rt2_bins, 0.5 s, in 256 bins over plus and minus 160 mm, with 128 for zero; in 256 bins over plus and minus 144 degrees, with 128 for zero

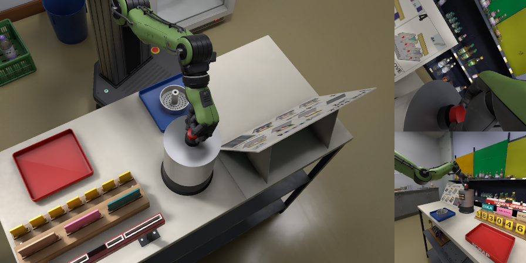R 652 -456 1112, -8 -38 -92, 98 -22 1, 14, tips 16 27 124, 15 68 126, 7 43 63, -10 42 57. Base. Camera 918 -890 2058, -24 41 -88, 76 64 9

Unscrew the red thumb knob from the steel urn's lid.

0 127 129 127 107 131 149 254 128 128 128 128 128 128 128 128 128 128 128 128 128 128 128
